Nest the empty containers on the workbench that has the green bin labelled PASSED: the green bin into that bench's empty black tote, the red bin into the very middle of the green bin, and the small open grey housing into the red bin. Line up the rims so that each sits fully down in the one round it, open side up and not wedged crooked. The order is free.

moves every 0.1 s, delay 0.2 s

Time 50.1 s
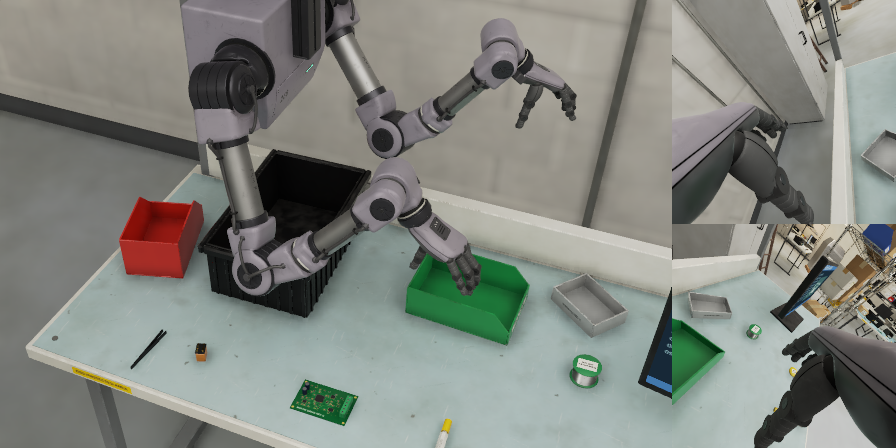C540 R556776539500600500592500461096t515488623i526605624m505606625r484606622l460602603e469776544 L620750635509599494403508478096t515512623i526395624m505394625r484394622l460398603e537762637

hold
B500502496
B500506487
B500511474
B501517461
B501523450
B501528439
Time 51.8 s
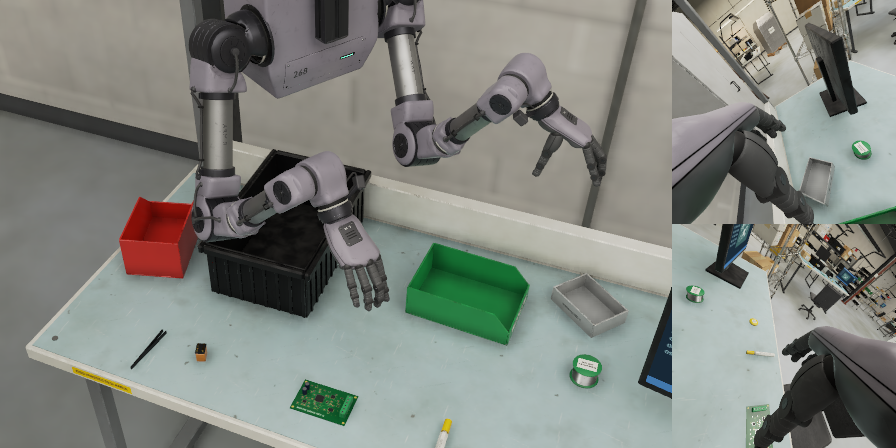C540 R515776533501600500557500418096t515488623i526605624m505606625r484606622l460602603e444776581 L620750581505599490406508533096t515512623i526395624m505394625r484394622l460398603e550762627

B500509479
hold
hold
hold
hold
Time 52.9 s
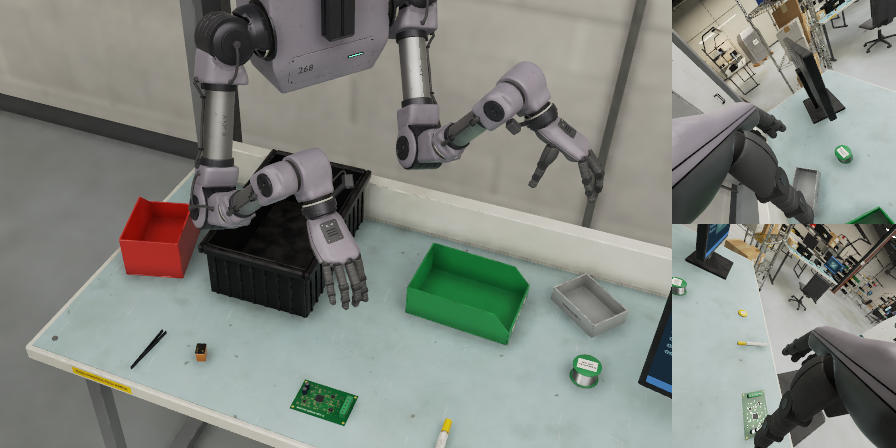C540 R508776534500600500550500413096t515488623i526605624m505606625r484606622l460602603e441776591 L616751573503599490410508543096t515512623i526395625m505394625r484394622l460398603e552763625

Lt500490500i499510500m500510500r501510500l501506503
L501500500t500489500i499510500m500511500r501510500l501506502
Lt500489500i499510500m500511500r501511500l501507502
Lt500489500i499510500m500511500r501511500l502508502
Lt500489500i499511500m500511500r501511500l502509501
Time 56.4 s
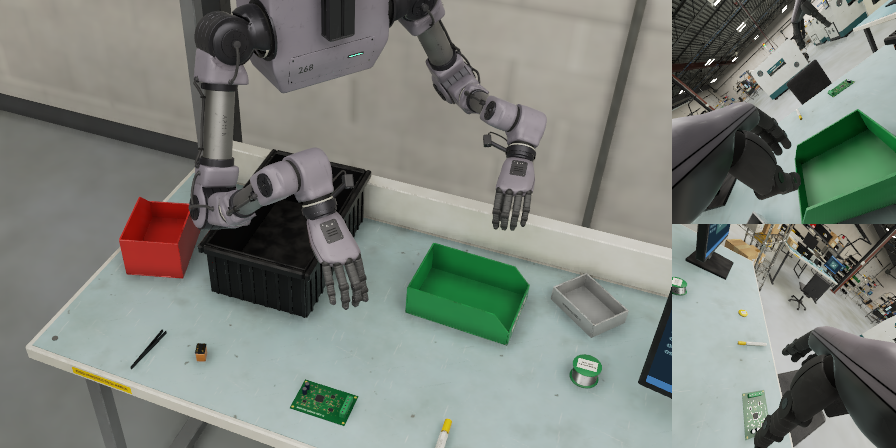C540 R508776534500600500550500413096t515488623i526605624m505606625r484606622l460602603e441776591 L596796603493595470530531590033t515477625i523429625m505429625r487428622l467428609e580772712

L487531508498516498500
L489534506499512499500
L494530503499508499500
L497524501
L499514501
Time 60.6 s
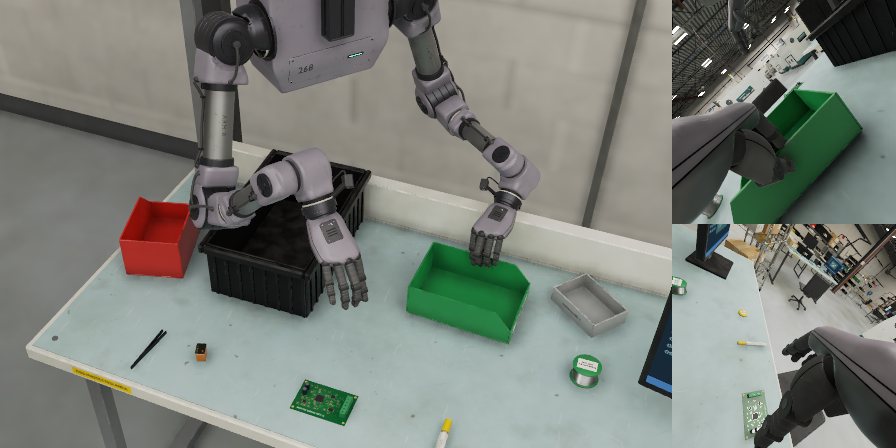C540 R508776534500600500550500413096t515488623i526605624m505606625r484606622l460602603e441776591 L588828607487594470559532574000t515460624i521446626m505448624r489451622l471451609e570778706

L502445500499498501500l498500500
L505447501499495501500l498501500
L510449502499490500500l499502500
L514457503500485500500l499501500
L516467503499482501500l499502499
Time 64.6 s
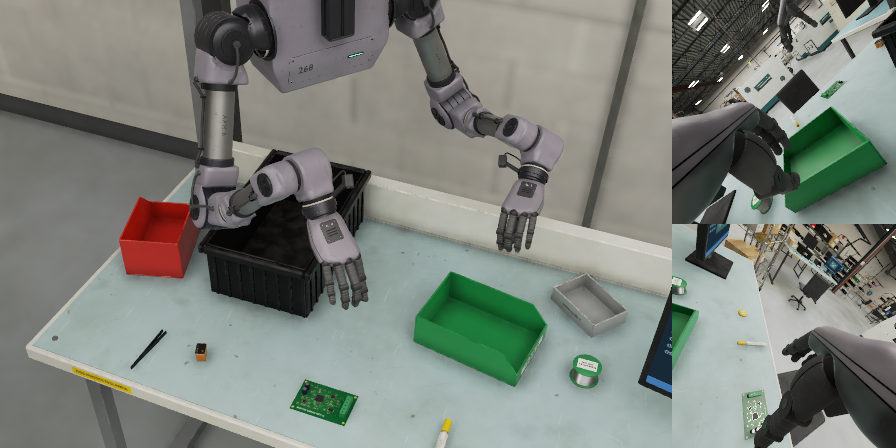C540 R508776534500600500550500413096t515488623i526605624m505606625r484606622l460602603e441776591 L598801588491594468549533581033t515477625i523429625m505429626r487429622l467428609e578778693

L493527484500512500500
L494529488500509500500
L497526493501505500500
L499520497501503500500
L500512499
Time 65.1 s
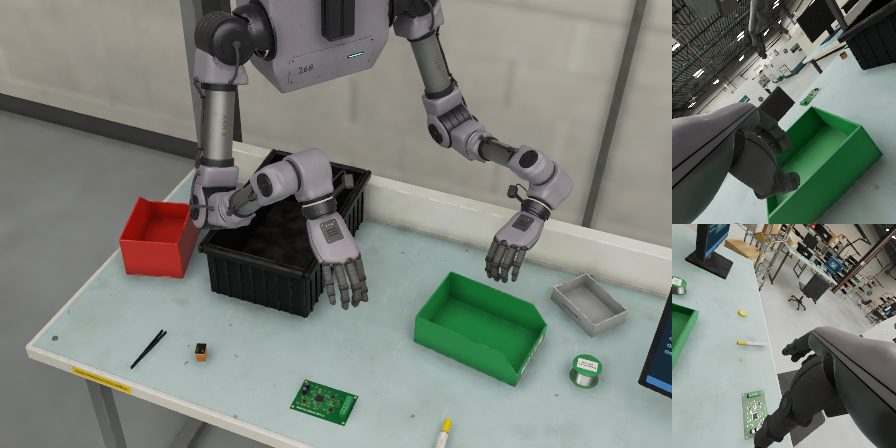C540 R508776534500600500550500413096t515488623i526605624m505606625r484606622l460602603e441776591 L594813580484594470566533567033t515477625i523429625m505429626r487429622l467428609e575779674

L500505500
hold
hold
L500507500t500498500m500501500l500501500
L500515500t500495500i500504500m500505500r500504500l501504500
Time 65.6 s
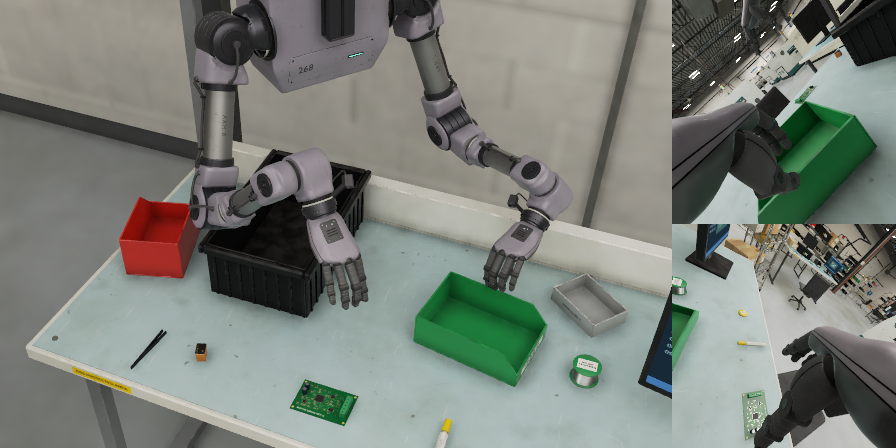C540 R508776534500600500550500413096t515488623i526605624m505606625r484606622l460602603e441776591 L594819579483594471568532566033t515477625i523429625m505429626r487429622l467428609e574779672

L500520500t500494500i500505500m500506500r500505500l501505500
L500520500t500494500m500506500l501505500
L500517500t500495500i500505500m500506500r500505500l501505500
L500514500t500495500i500505500m500506500r500505500l501505500
L500508501t500495500i500505500m500506500r500505500l501505500
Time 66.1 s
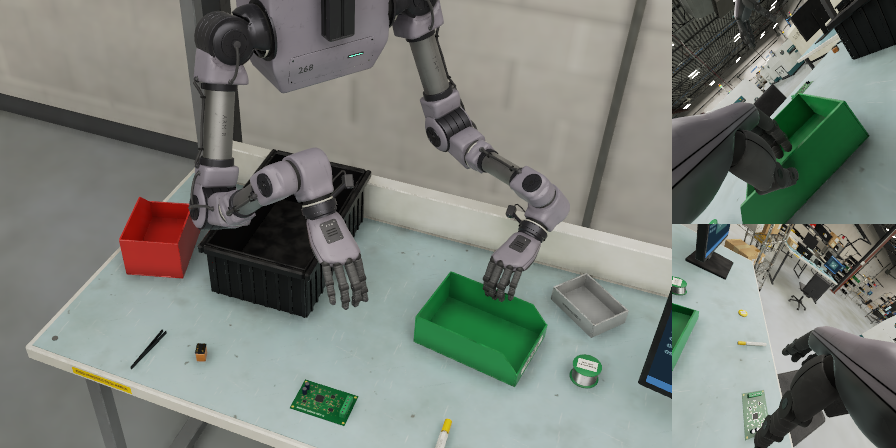C540 R508776534500600500550500413096t515488623i526605624m505606625r484606622l460602603e441776591 L594827579482594471568533566021t515470625i522434625m505435626r488434622l468434609e573779670

Lt500495500i500505500m500506500r500505500l501505500
Lt500495500i500505500m500506500r500505500l501505500
L500500500t500495500i500505500m500506500r500505500l501505500
Lt500498500i499505500m500506500r500505500l501505500
Lt500500499i499506500r500505500l501505500
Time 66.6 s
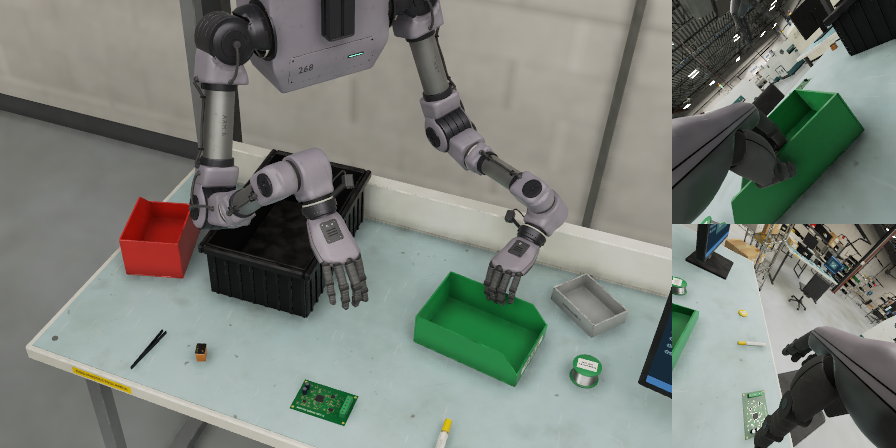C540 R508776534500600500550500413096t515488623i526605624m505606625r484606622l460602603e441776591 L594830579483594471568532566005t515464625i521442625m505445626r488442622l470442609e573779670

Lt501490496i500505498m500503498r501506500l501506500
Lt503472488i499512494m500506496r501506500
Lt506458477i499519490m500509494
Lt507458475i498522488m500512493
Li498524487m500513492r501508496l500503499
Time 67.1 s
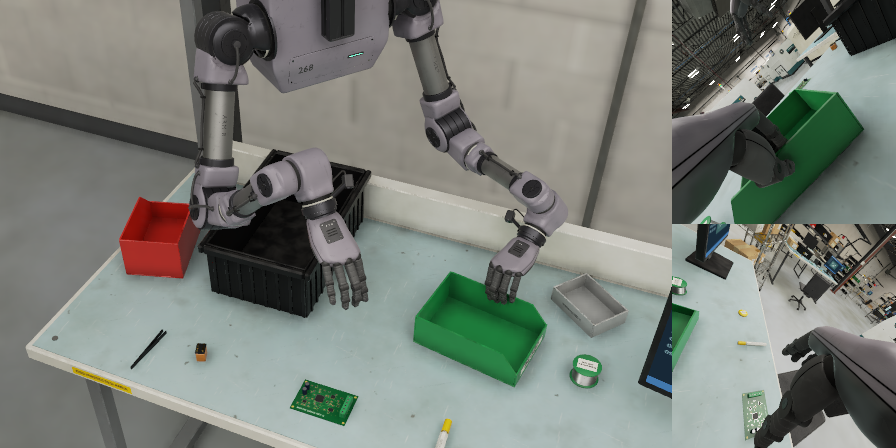C540 R508776534500600500550500413096t515488623i526605624m505606625r484606622l460602603e441776591 L594830579483594472568532566000t515460624i521444625m505448626r489449622l471449610e573779670

Lm500514492r501509495l500504499
Lt506461476r501509496
Lr501507497l500503499
hold
Ll500501499
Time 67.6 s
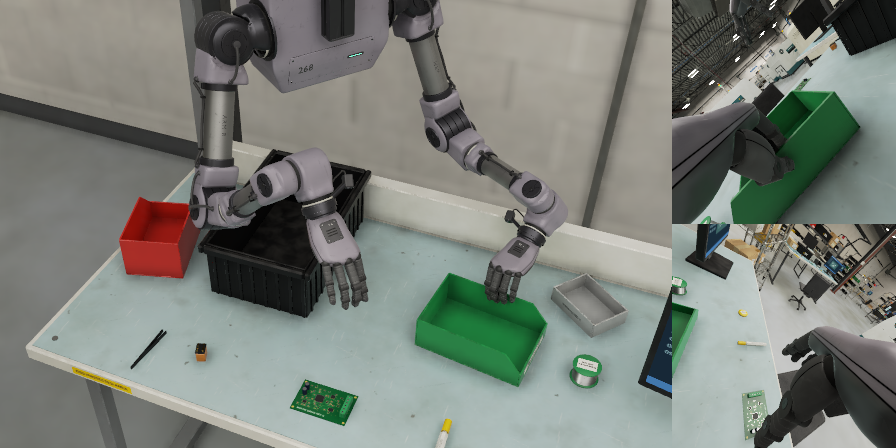C540 R508776534500600500550500413096t515488623i526605624m505606625r484606622l460602603e441776591 L594830579483594472568532566000t515458623i521444625m505448625r489451622l471451609e573779670

L500499499
L501498499
hold
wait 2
L500488500
L500475500
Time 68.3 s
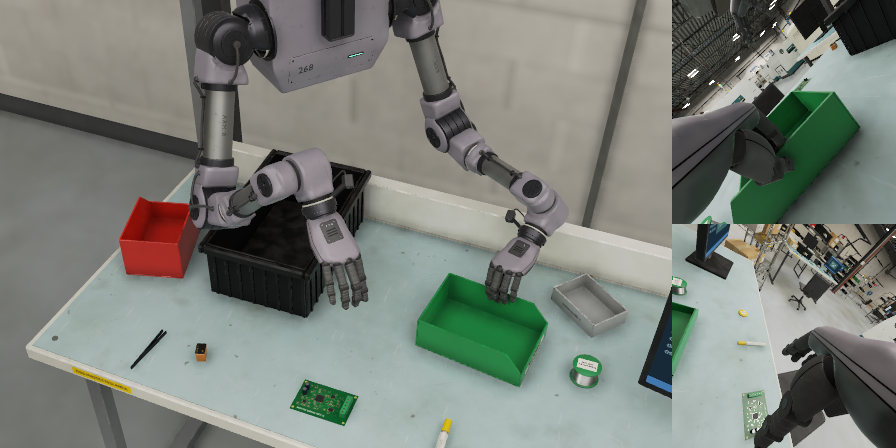C540 R508776534500600500550500413096t515488623i526605624m505606625r484606622l460602603e441776591 L594830579483594472568532566000t515458623i521444625m505448625r489451622l471450609e573779669

L500461500
L500450500i498525487r501508496l499501500
L502446501499498500500
L503446504499496500500l499502499
L505449511499492501500
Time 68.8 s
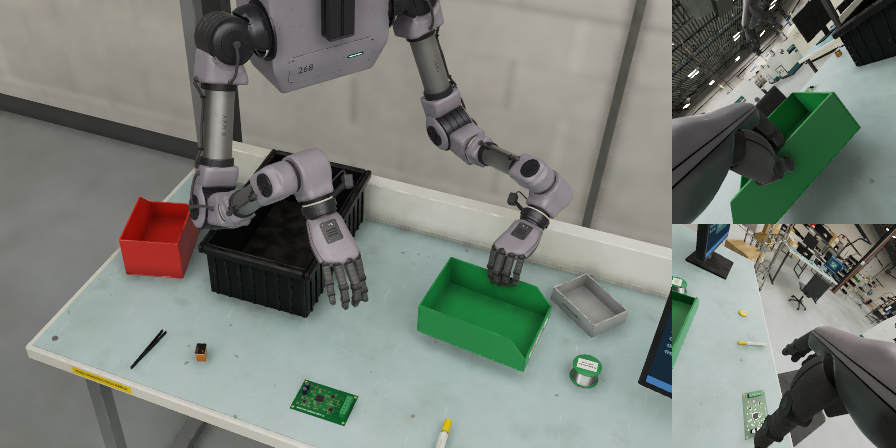C540 R508776534500600500550500413096t515488623i526605624m505606625r484606622l460602603e441776591 L594818579483594472568532566000t515458623i521444625m505448625r489451622l471450609e574779672

L507453517499487501500
L508465521500484501500t506462477l499500500
L509474523500482501500
L510482524499481501500
L510488524499481500500
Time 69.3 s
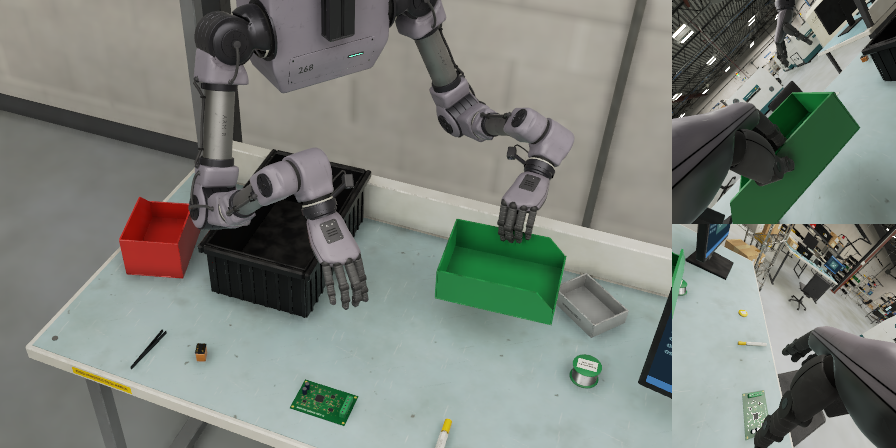C540 R508776534501600500550500413096t515488623i526605624m505606625r484606622l460602603e441776590 L597789586489595469555531577000t515458623i521444625m505448625r489451622l471450609e582777685

L510492523499482500500
L510494523499482500500
L510496524499481500500
L509498523499481500500
L509499521499483500500
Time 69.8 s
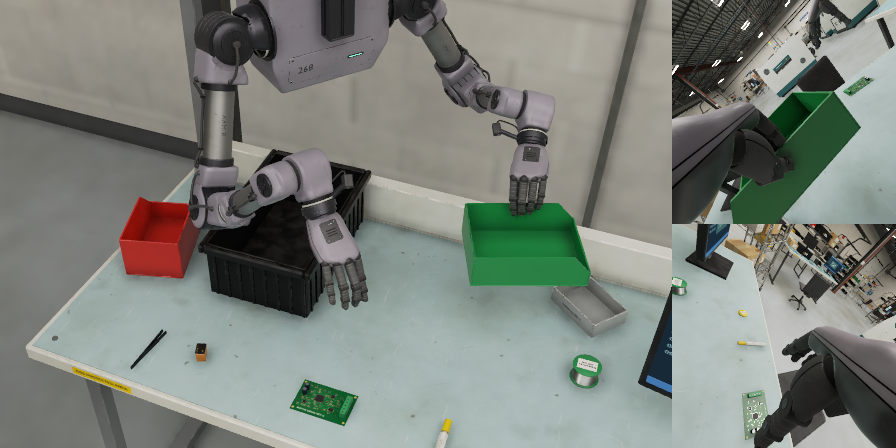C540 R508776534501600500550500413096t515488623i526605624m505606625r484606622l460602603e441776590 L603783598500595467525532592000t515458623i521444625m505448625r489451622l471450609e587769709

L508500519499485500500
L507500514499489500500
L503500508500493499500
L502499503500496499500
hold
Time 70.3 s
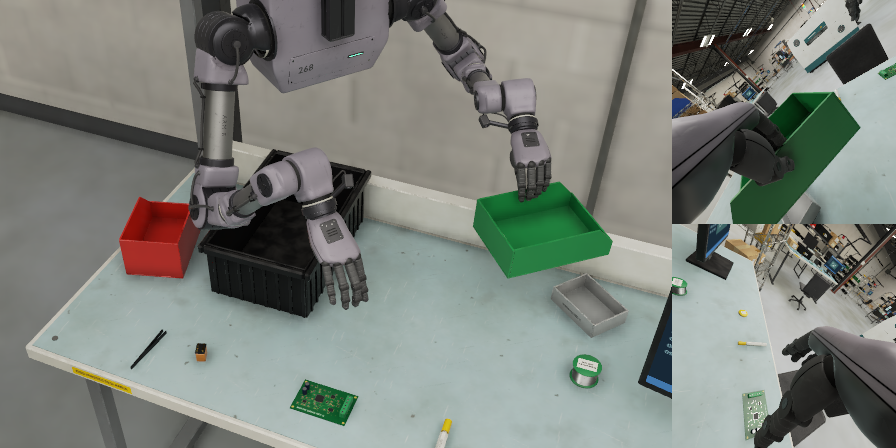C540 R508776535501600500550500413096t515488623i526605624m505606625r484606622l460602603e441776590 L608782609509594468497532595000t515458623i521444625m505448625r489451622l471450609e586762725

L500500500499500500500
L500500500
hold
hold
hold
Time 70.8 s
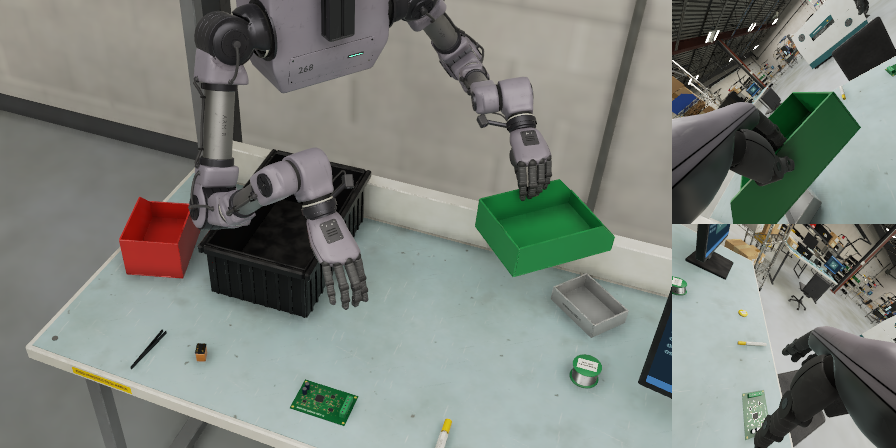C540 R508776534500600500550500413096t515488623i526605624m505606625r484606622l460602603e441776591 L608782610511594469494532594000t515458623i521444625m505448625r489451622l471450609e585762726

hold
L500500500
hold
L500500500
Lt505463478r501509495l499501500
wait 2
Ll499501500 B500501498
Ll499501500 B502503492
Ll499501500 B504507484
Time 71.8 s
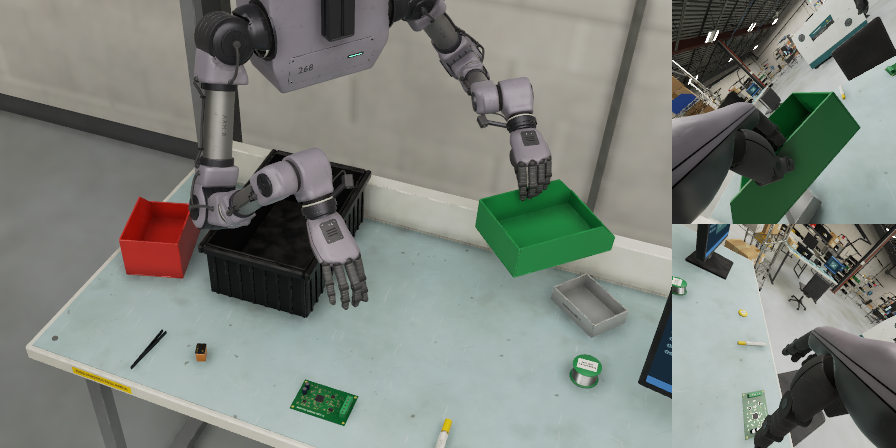C540 R508776534500600500550500413096t515488623i526605624m505606625r484606622l460602603e441776591 L608783610511594469494532595000t515459623i521444625m505448625r489451622l471450609e585762726

Ll499501500 B506511474
Ll499502500 B509515465
Ll499502499 B511519457
Ll499502499 B512522450
Ll499501500 B514525443
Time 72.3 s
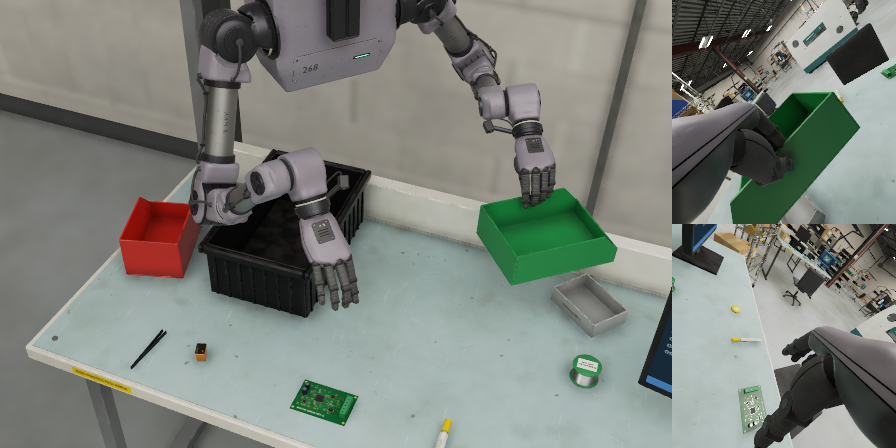C540 R504776534500600500543500410096t515488623i526605624m505606625r484606622l460602603e441776595 L609783602508594468501532595000t515459623i521444625m505448625r489451622l471450609e595762719

Ll498500500 B516527435
Ll499501500 B518530429
Ll499502500 B519532425
Ll499501500 B520533423
Li498526486l499502499 B521533421
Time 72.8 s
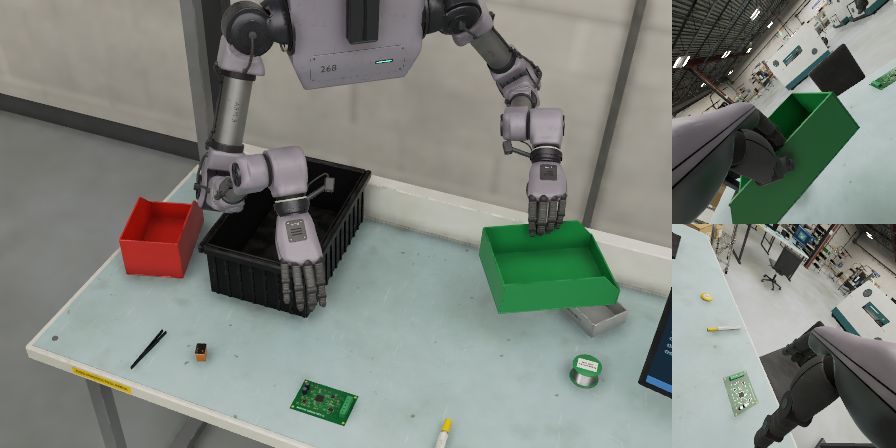C540 R490776533501600500522500403096t515488623i526605624m505606625r484606622l460602603e443776607 L608783577501594467522532592000t515459623i521444625m505448625r489451622l471450609e620762694

Ll499500500 B522535417
Ll498501500 B522536416
L500499500499500500500l498501500 B521535418
Lt505463479l499502499 B521534417
Ll498501499 B520532422
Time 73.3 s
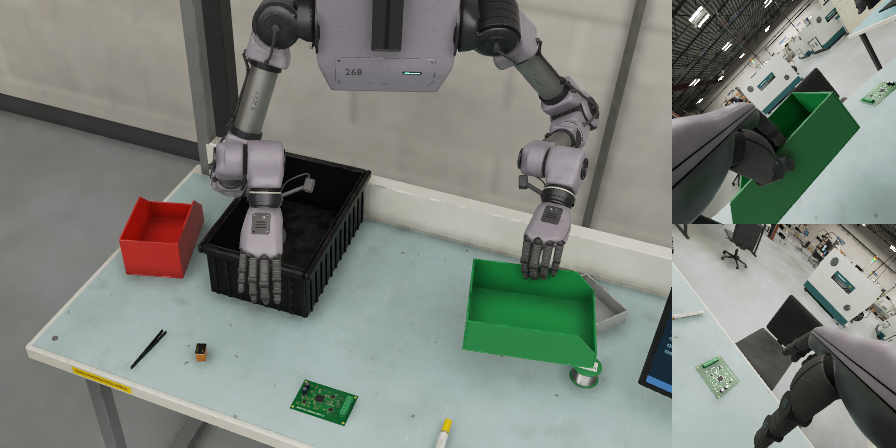C540 R474776537501600500493500400096t515488623i526605624m505606625r484606622l460602603e450776622 L599783544491594468548532582000t515459623i521444625m505448625r489451622l471450609e645762653

Ll498501500 B520532424
Ll498500500 B519531428
Ll498500500 B517529433
Ll498501500 B515526438
Ll498501500 B513523447
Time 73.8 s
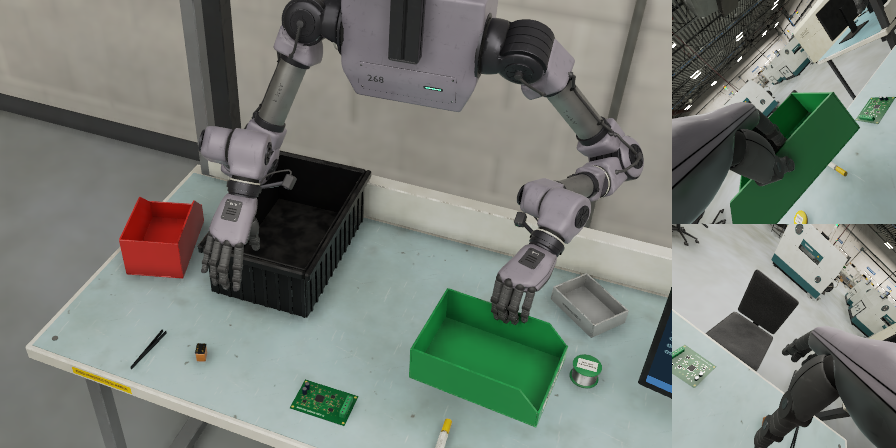C540 R459776546501600499464500407096t515488623i526605624m505606625r484606622l460602603e460776634 L581783516483594472570532564000t515459624i521444625m505448625r489451621l471450609e655762608

B511520455
Ll500502499 B510516461
B507512470
B505509479
Ll499500500 B503506488
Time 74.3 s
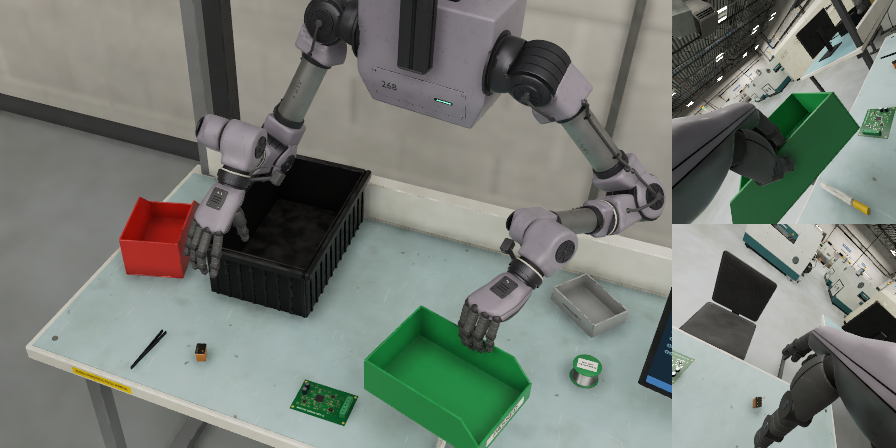C540 R451776554501600499447500415096t515488623i526605624m505606625r484606622l460602603e469776640 L565783501478594476581532549000t515459624i521444625m505448625r489451621l471451609e656762576

B501502494
B497498493
B493496486
B489495476
B485493467
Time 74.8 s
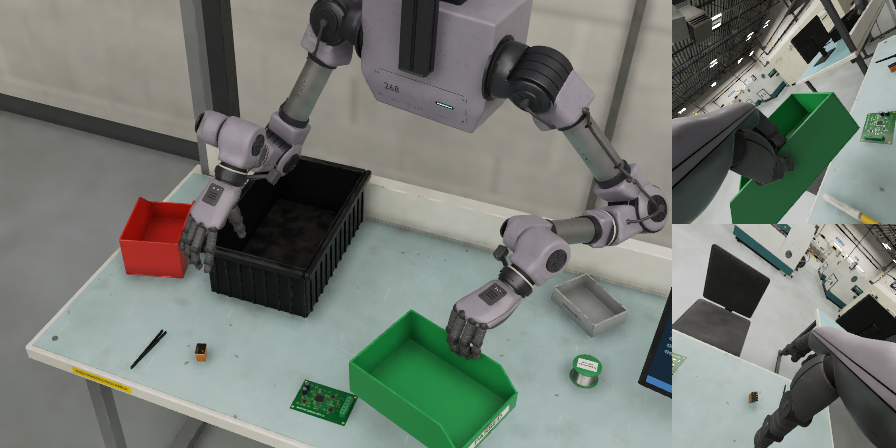C540 R448776557500600500443500418096t515488623i526605624m505606625r484606622l460602603e471776642 L560783499476594477583532545000t515459624i521444625m505448625r489451621l471450609e654762569

B482491458
B479489450
B475488444
B472487438
Lt504464479r501509495 B470487432
